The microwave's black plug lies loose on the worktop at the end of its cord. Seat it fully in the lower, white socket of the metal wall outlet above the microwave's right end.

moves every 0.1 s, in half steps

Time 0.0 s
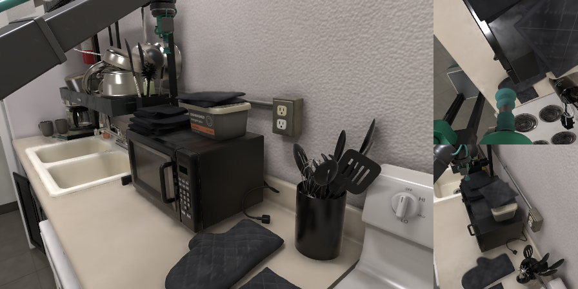C517 R469492464500600500591500542040e459455443

hold
R510506495503504499500
R528514486505510497500
R548524474509518497500
R566534464512526495500
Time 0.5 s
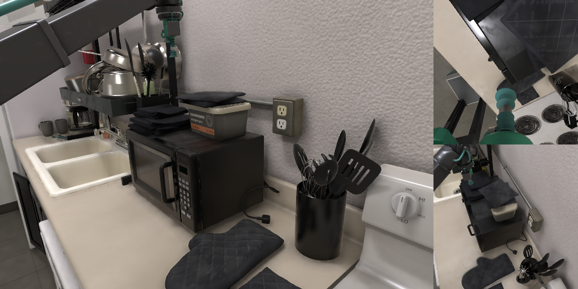C517 R476496460502600505594496534040e462457439

R580542459508532496500
R589548457503534499500
R595554459499536502500
R593560460496536505500
R589566464494538504500
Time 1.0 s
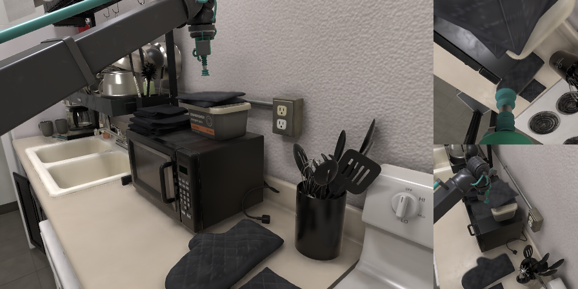C517 R499510449503600505600497503040e482469429

R586570469492536506500
R582578474494536504500
R576586478497536503500
R568592484497536501500
R561598488497536501500
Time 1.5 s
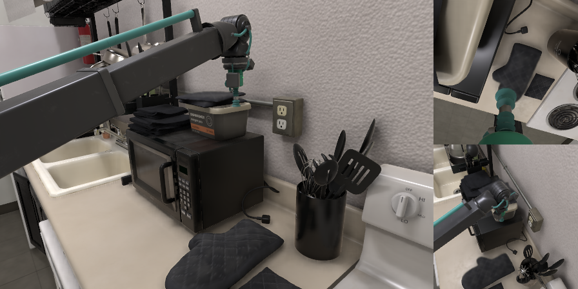C517 R518531444500600500596500472040e501487425

R556600491500536500500
R549604492500536500500
R543606497500536500500
R540610500500538500500
R537612501500538500500
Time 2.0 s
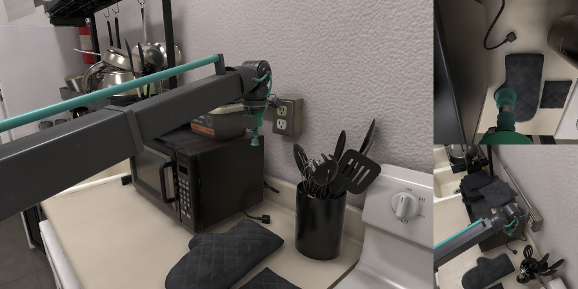C517 R530559443500600500581500442040e513512424

R531610502500536500500
R528612505501536498500
R525614506501536498500
R523606505500534500500
R518596504500530500500
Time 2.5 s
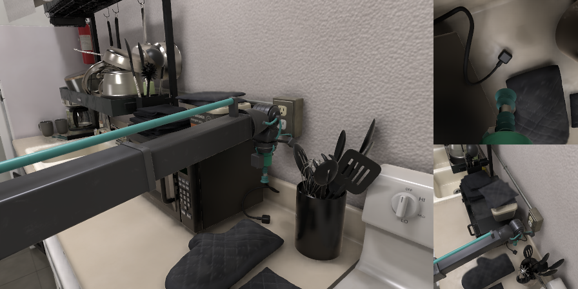C517 R537587444500600500559500420040e519538425

R513576504500524500500
R509558505500518500500
R505538504500512500500
hold
R500500500
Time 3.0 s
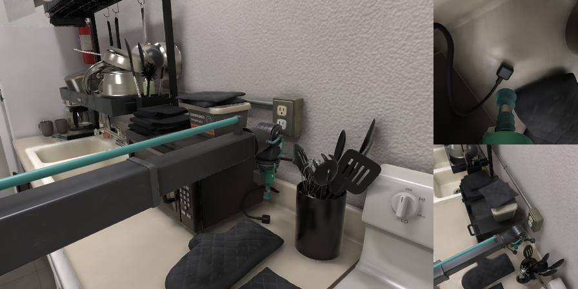C517 R539598445500600500550500413040e522550426

R500498500500500500500
hold
R498520499
R494548500500500500460
R494566500
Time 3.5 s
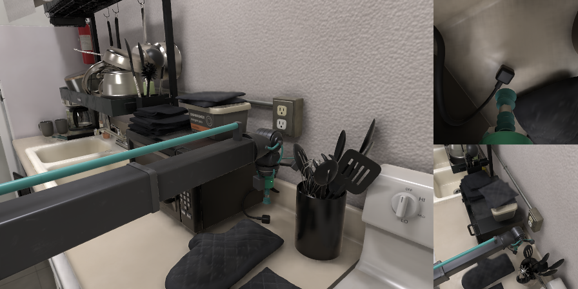C517 R538604445500600500550500413040e521554426

R496566501
R498554499
R500538500
R500518500
R500508500
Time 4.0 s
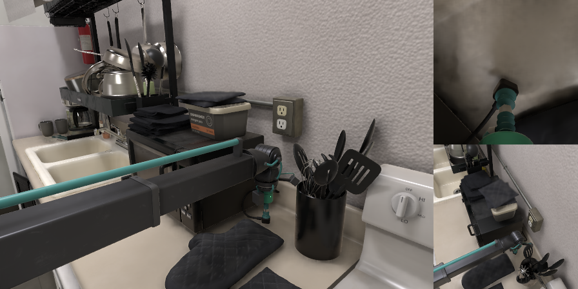C517 R538614445500600500550500413000e521564426

hold
hold
R500482500503498497500
R500460500505494491500
R500444500510490482500
R500442500513484473500
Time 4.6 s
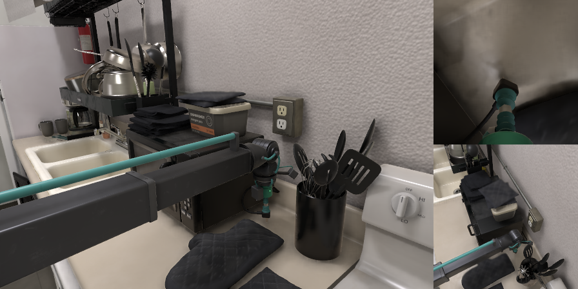C517 R538608445506600504553500415000e518559425

R500446500514482469500
R498448499514482469500
R499448502517484468500
R499448502517484468500
R499450502515486467500
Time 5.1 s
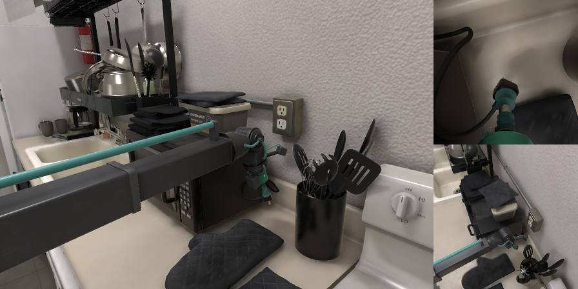C517 R538594445531593520564495423000e506550417

R499448502515486467500
R499448502513486466500
R499450502513486466500
R499450504512486464500
R499450504512488464500
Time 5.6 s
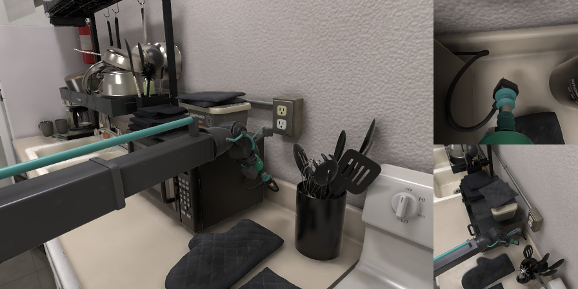C517 R538581445554577535570482431000e495545410

R499450502511488466500
R501452503511488466500
R501452504509490465500
R501452504508490463500
R501452504507490464500
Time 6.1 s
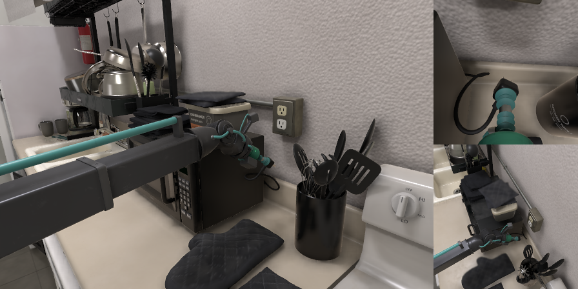C517 R538569446571553546568465436000e488544405

R501452504507488464500
R500454506505488464500
R500456506506490462500
R502454507506490462500
R503454505503488463500
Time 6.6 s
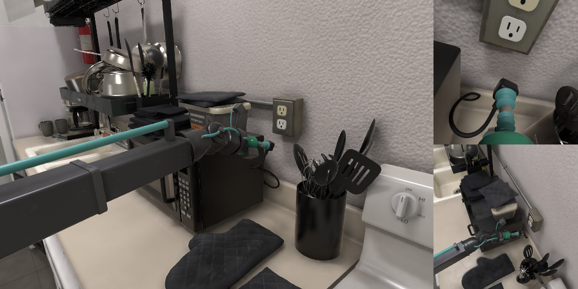C517 R538557448579526556560447440000e484545402

R504454506501488463500
R504456508503488463500
R503464509502490469500
R504472508502492475500
R503482503500494485500
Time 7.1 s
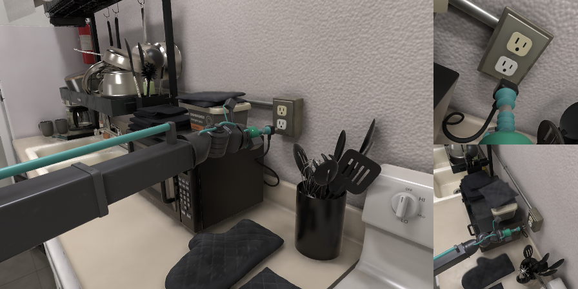C517 R539547450577503563548433444000e485546400

hold
R500496500501500498500
hold
hold
hold
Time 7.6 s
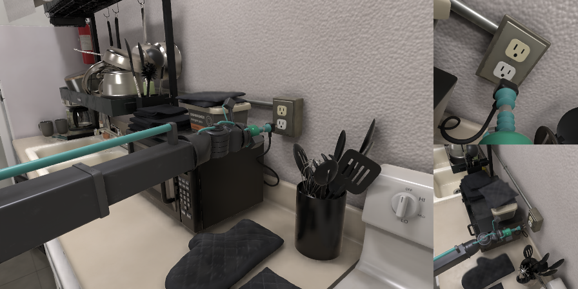C517 R539546450577500564547431444000e486547400

R511500510
R522500522499498497500
R527500526
R524500522
R522498517
